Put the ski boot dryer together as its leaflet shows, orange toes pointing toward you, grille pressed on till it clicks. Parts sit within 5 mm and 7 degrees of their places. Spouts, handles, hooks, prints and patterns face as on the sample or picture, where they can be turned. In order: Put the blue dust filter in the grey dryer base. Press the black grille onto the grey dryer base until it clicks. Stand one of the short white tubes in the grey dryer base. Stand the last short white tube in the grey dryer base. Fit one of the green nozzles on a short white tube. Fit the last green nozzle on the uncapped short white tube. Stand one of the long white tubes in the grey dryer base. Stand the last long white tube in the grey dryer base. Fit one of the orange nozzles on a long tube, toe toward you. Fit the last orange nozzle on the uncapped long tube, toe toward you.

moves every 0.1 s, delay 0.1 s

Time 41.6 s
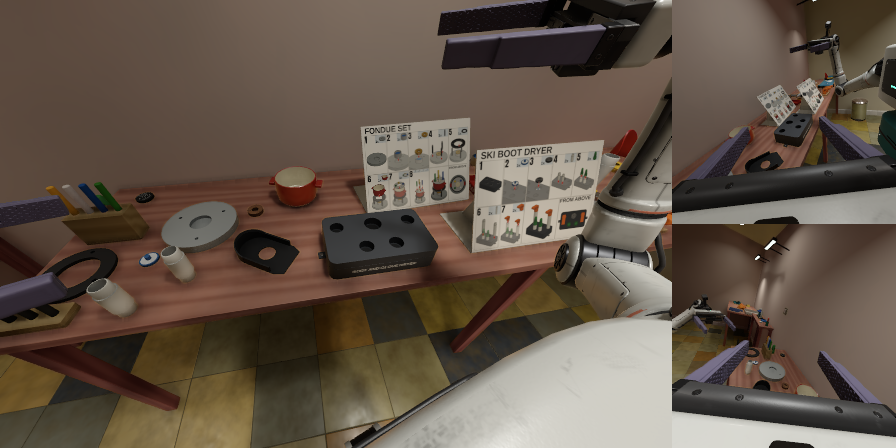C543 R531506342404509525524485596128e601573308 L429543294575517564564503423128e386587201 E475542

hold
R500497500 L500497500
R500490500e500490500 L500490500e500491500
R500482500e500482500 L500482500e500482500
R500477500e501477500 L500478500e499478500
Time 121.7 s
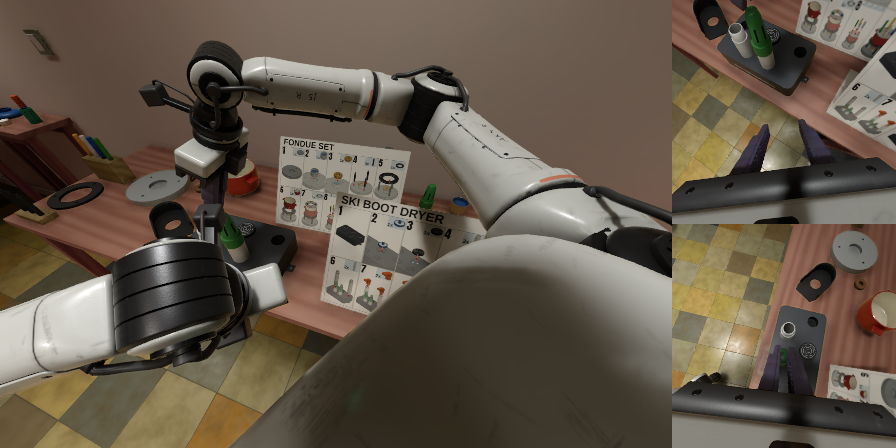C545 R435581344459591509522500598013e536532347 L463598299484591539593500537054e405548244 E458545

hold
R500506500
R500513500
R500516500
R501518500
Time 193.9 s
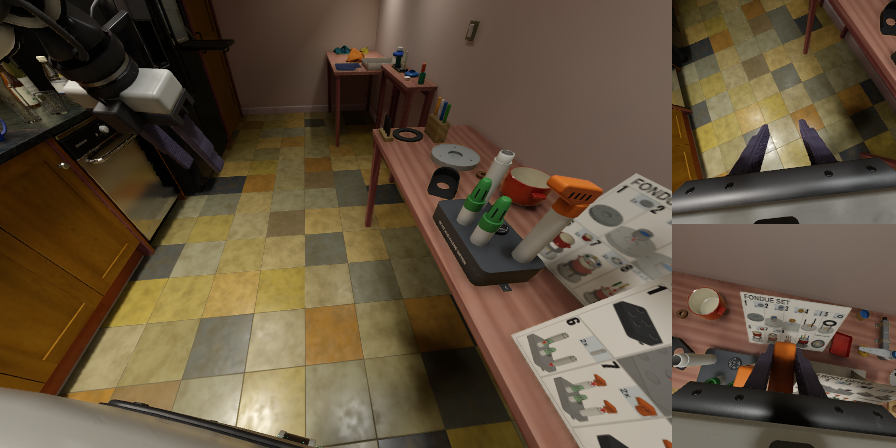C545 R640541325542591506515500401035e619505257 L436559351507591542598500483055e376534286 E511545

B554503559
B546502550
B536502540
R500499497 L500499499 B525501528
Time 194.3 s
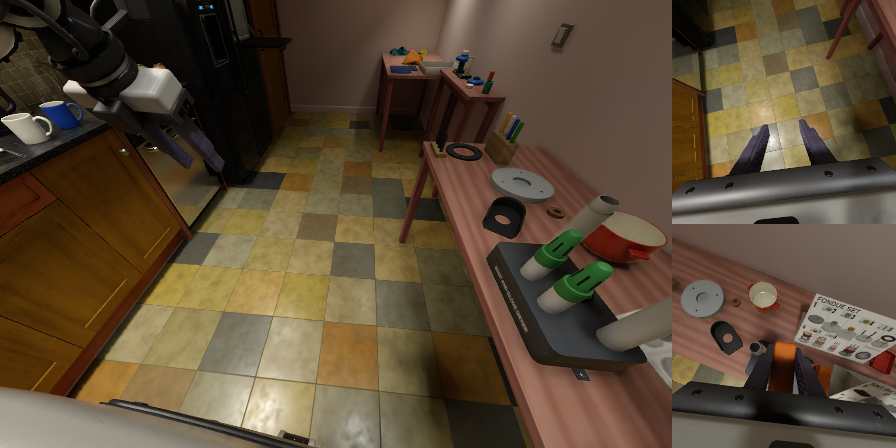C545 R640541325542591506515499401035e620505253 L436559351507591541598500483055e376534285 E511545

R501499497 B513500514
R502499496 L502499499
hold
R500499499 L500499499
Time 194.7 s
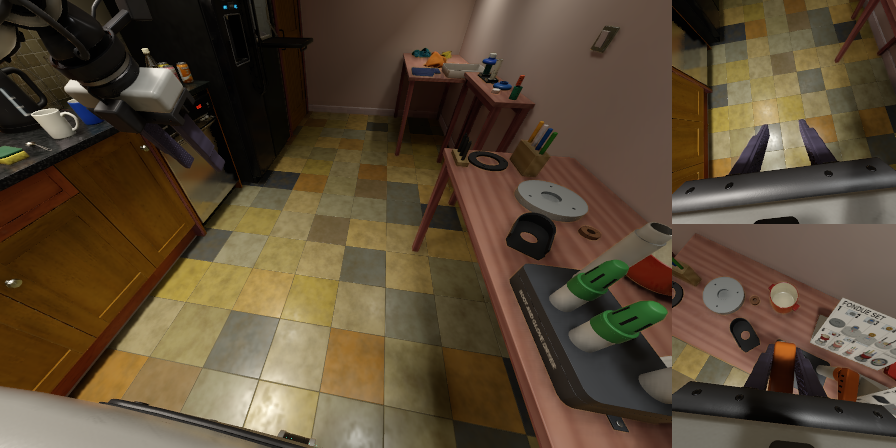C545 R641541324542591506515500401035e620505249 L436559352507591541598500482055e377534286 E511545

hold
hold
hold
hold
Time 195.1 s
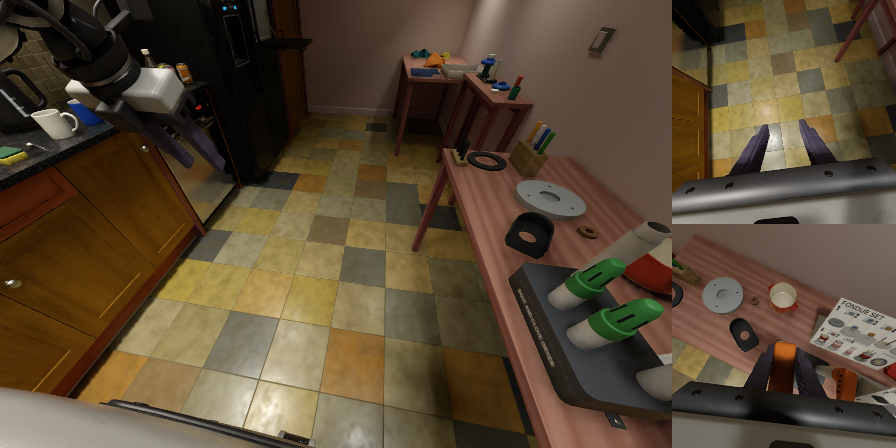C545 R641540324542591506515500401035e620505250 L436559352507591542598500483055e377534286 E511545

hold
E498500
E481500
E452500
E417500
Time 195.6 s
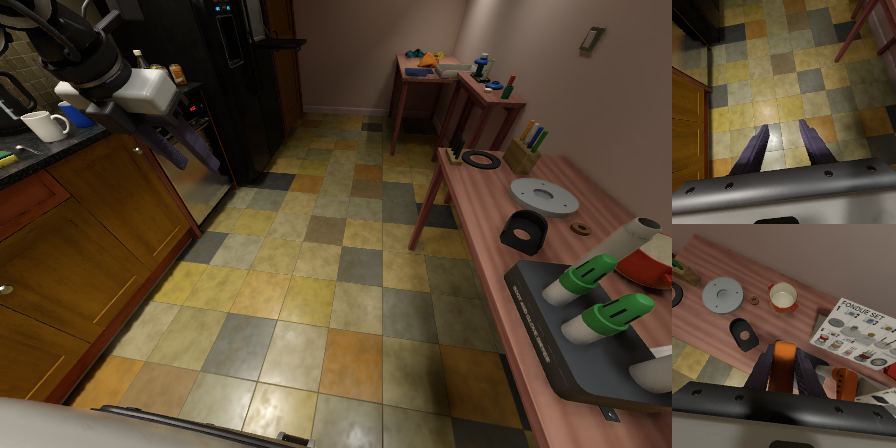C545 R634541334541591509522500402035e619505259 L428559347504591542599500490055e374534277 E507545

E388500
E371500
E368500
E380500
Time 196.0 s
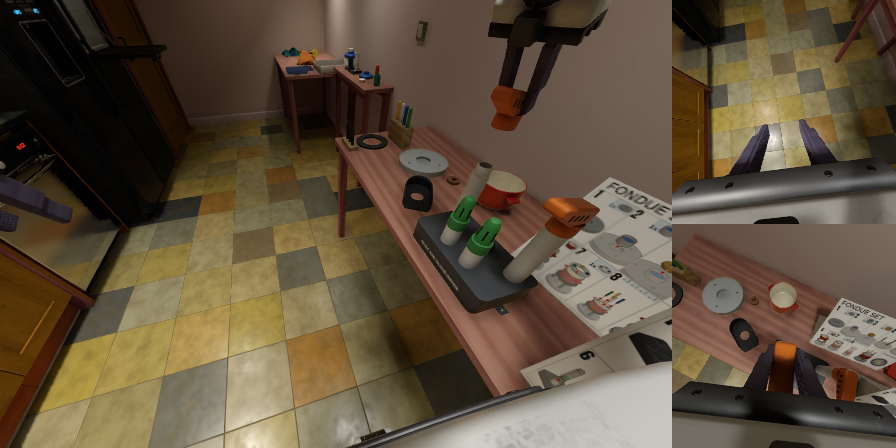C545 R567541387531591528568500426035e591505314 L381559296483591538591500540055e369534209 E477545

E406500
E442500
hold
hold
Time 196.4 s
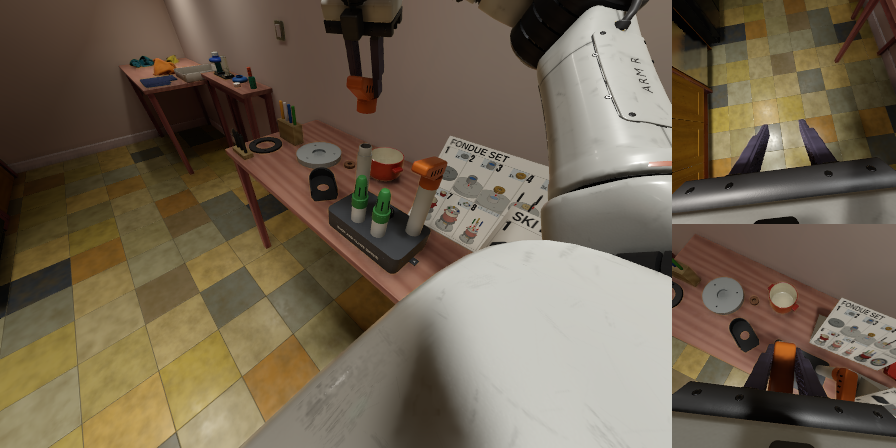C545 R514541400521591537588500452035e561505339 L368559255471591531574500568055e384534168 E459545

hold
hold
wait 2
R498509500500503500500
R496518499500506500500
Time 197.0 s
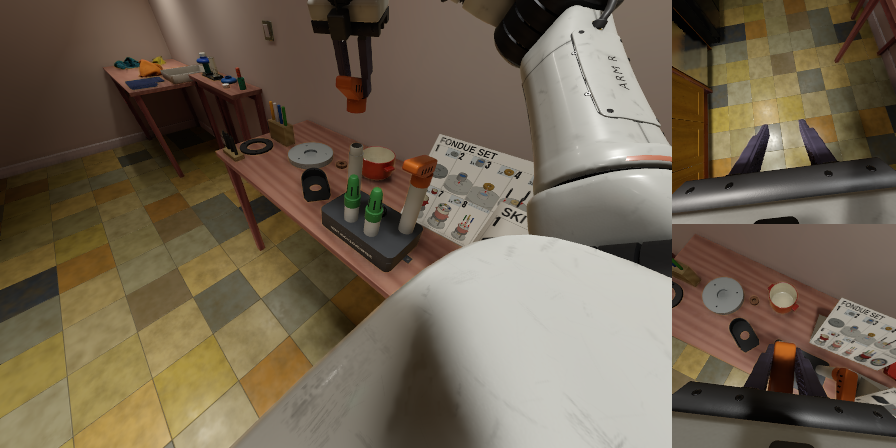C545 R512541401520591537588500452035e559505340 L367559254471591531573500568055e385534167 E458545

R494527499500511500500
R494531498500514500500
R494533498500515500500
R494531498500514500500
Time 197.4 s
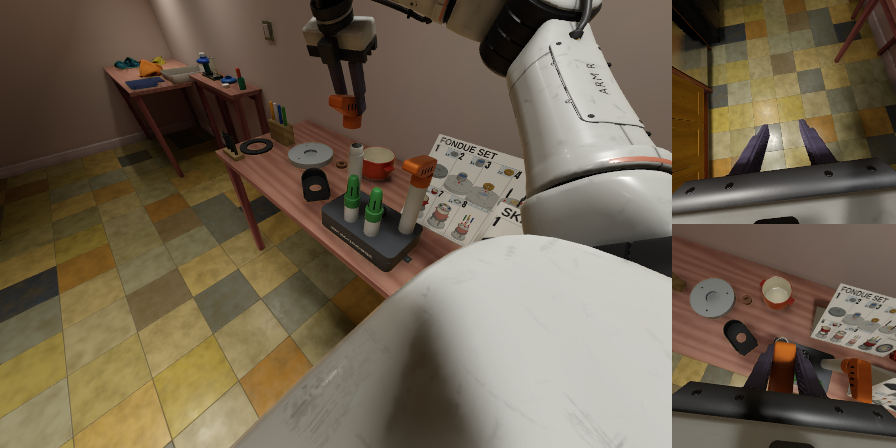C545 R510553400527591533578500438035e555510342 L367559254471591531573500568055e385534167 E458545

R495524499500510500500
R496517499500506500500
R498508499
hold
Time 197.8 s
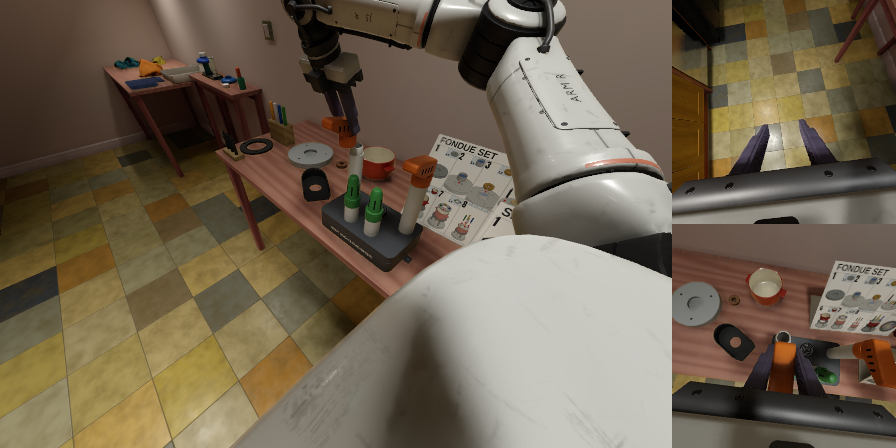C545 R508563399531590529569499427035e552512344 L367559254471591531573500568055e385534167 E458545

R500500500
hold
R502500502
R510501510
R517502519
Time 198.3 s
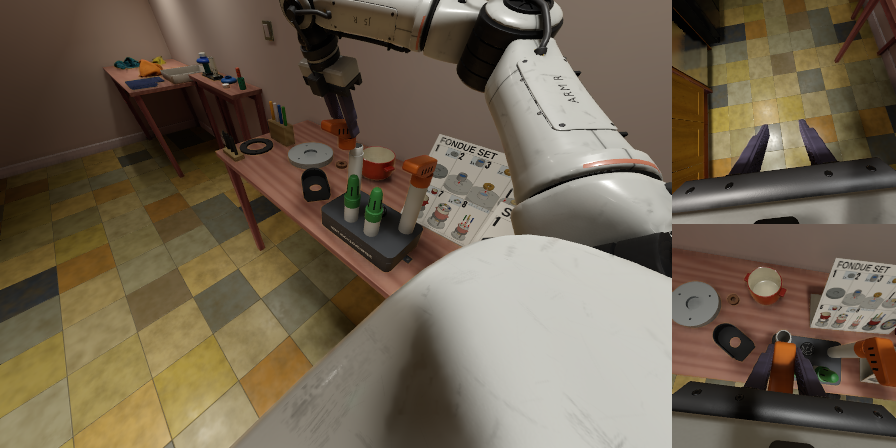C545 R508563400531590529569500428035e553513344 L367559254471591531573500568055e385534167 E458545

R517504519
R513504514501500500500
R506504507
R502504502
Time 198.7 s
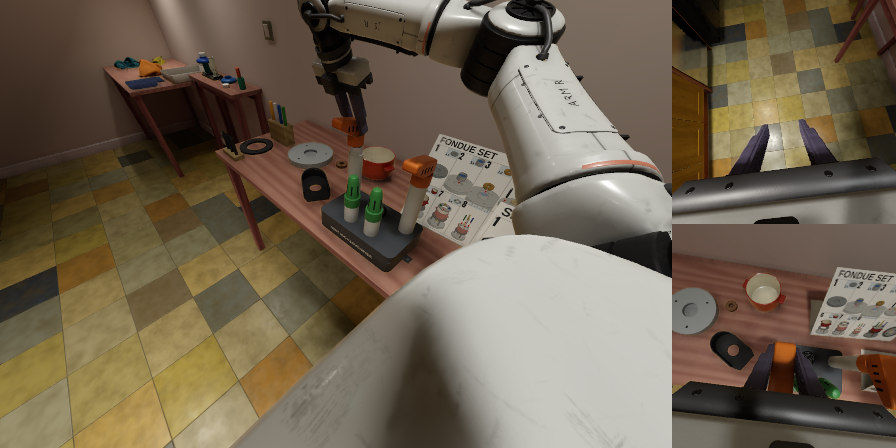C545 R515565407531590529569500428035e555514344 L367559254471591531573500568055e385534167 E458545

R500508500
R500511500
R500508500
hold
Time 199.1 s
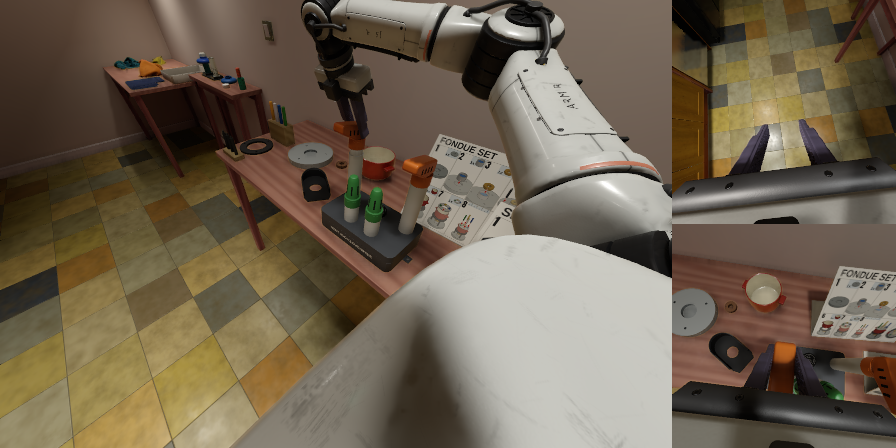C545 R515568408531590530569500428035e555516345 L367559254471591531573500568055e385534167 E458545

hold
R500508500
R500513500
R500516500
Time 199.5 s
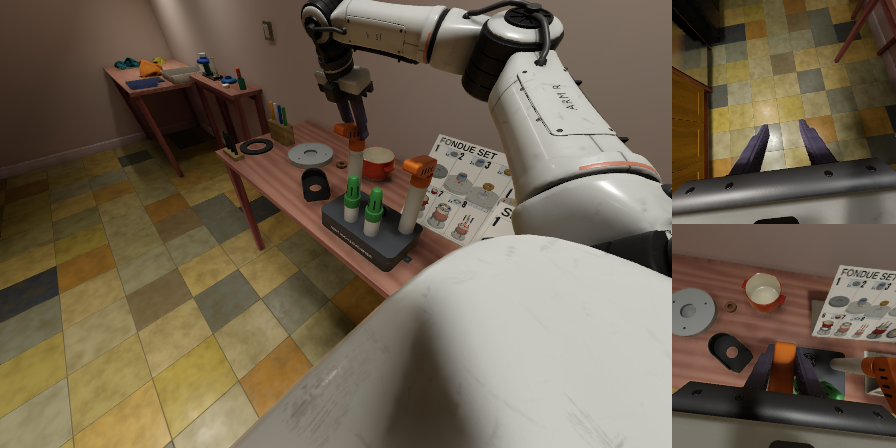C545 R515569408531590530569500428035e555516345 L367559254471591531573500568055e385534167 E458545

R500516500
R500512500
hold
hold
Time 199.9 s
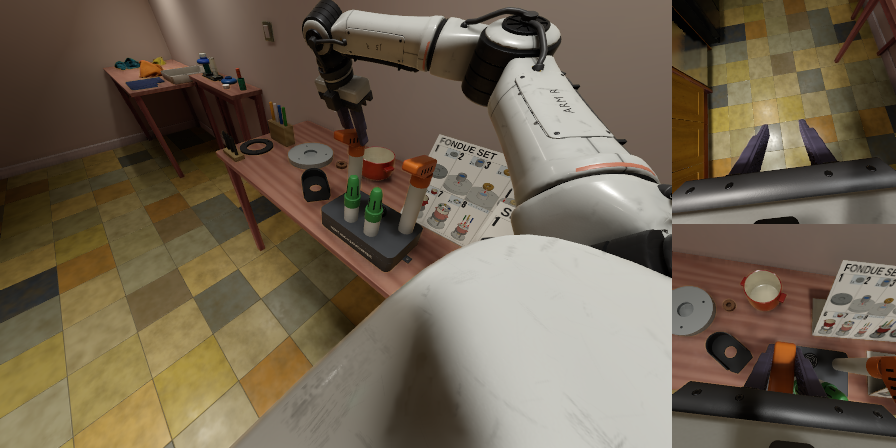C545 R515572408531590530569500428035e556517345 L367559254471591531573500568055e385534167 E458545

R500505501
R500502501499500500520
R500501501
hold
hold
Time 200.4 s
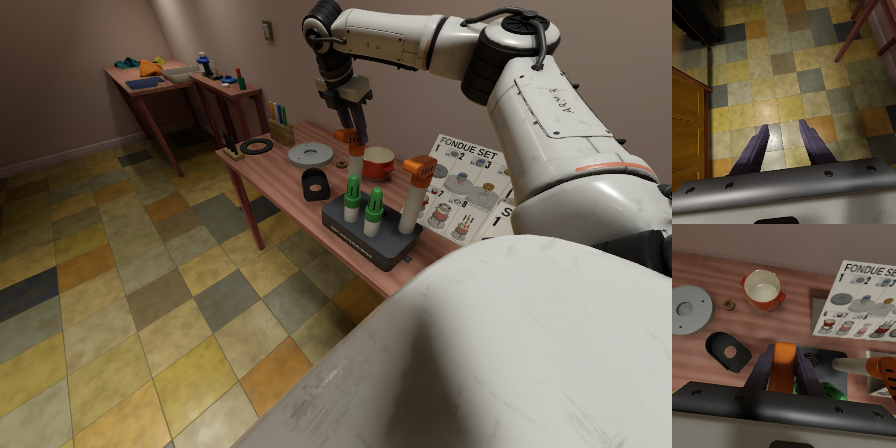C545 R515572408531590529569500428042e556517345 L367559254471591531573500568055e385534167 E458545

R500500500
hold
R500498500
R500492500e499493498
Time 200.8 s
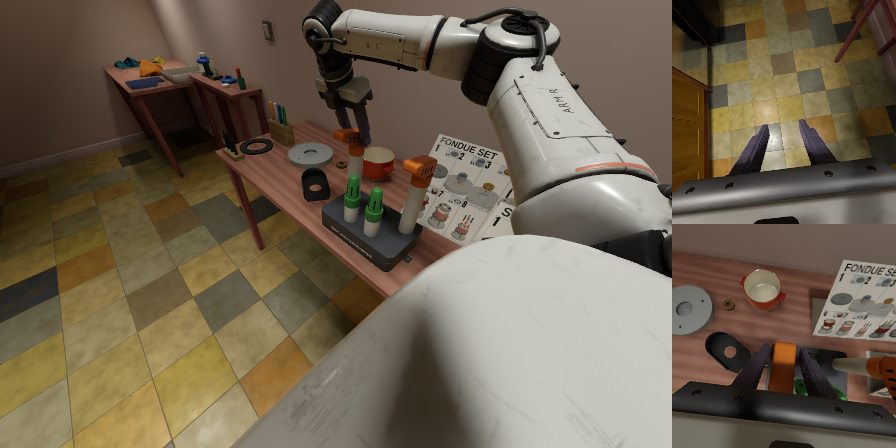C545 R515572408531590529569500428055e556517345 L367559254471591531573500568055e385534167 E458545

R500485500
R499476500
R501469499
R509466491
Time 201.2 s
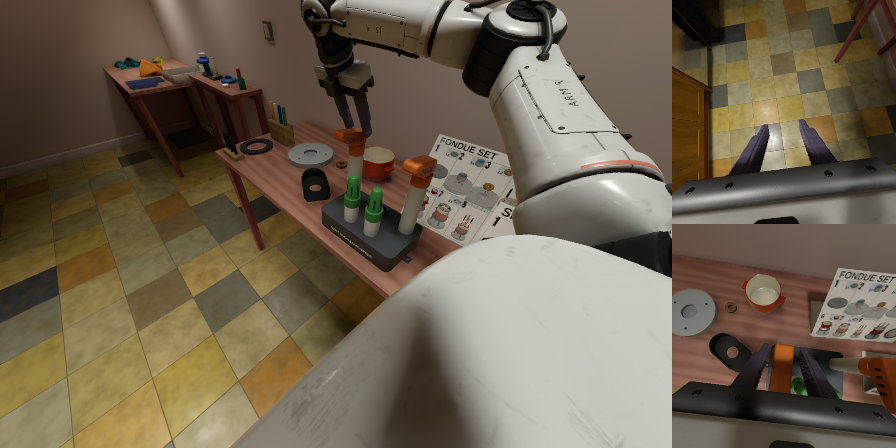C545 R515562407531590529569500427055e554513344 L367559254471591531573500568055e385534167 E458545

R518466482500500500540
R523468478500500500540
R524472477500500500540e526486489
R518480482500500500540e520487490
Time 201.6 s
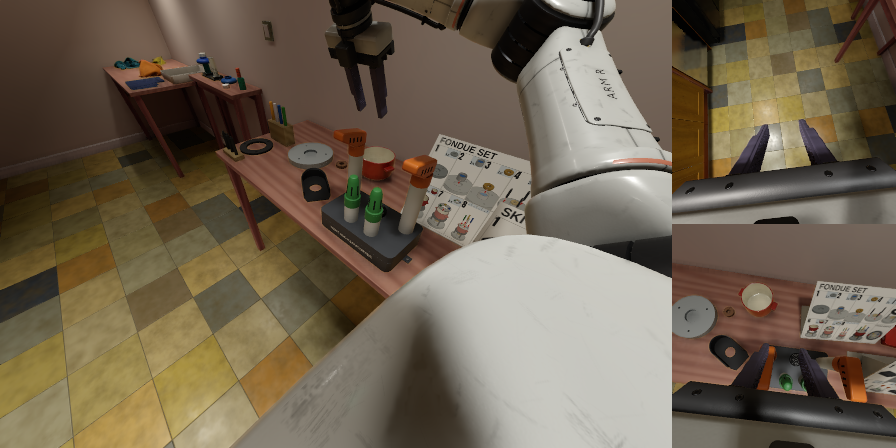C545 R524548399531590530569500428062e565508340 L367559254471591531573500568055e385534167 E458545

R512487488500500500538
R506494494
hold
R500500500
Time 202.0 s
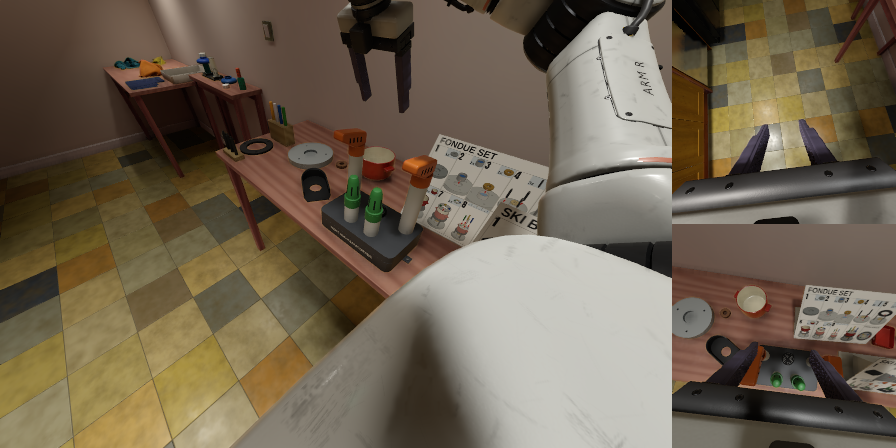C545 R528545395530590530569501428097e568506338 L367559254471591531573500568055e385534167 E458545

hold
hold
hold
hold
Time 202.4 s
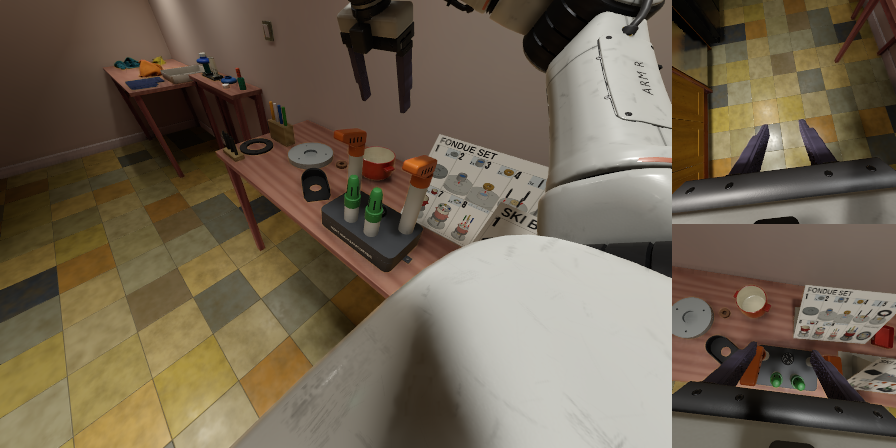C545 R528545395531590530569500428100e568506338 L367559254471591531573500568055e385534167 E458545

hold
hold
hold
hold
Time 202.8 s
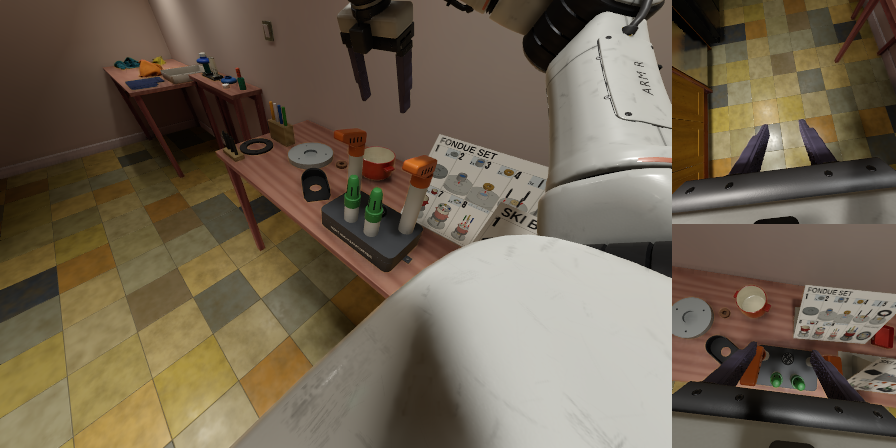C545 R528545395531590530569500428100e568506338 L367559254471591531573500568055e385534167 E458545

done
